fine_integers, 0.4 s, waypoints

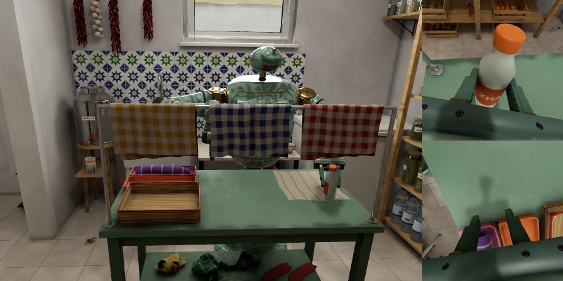R 386 -276 129, -1 0 -100, 100 0 -1, 42. L 651 161 113, 75 -17 -64, -27 -96 -7, 44. Base. Camera 1637 -348 596, -95 5 -30, 5 100 2
38556,-27586,12851,-22252,-22158,128,4159,65099,16074,11287,27600,-4294,13163,4445,0,0,0

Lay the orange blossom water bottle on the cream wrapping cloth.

38530,-27584,12868,-22255,-22162,125,4159,57316,16577,11598,27914,-9218,7536,3956,-5,0,2
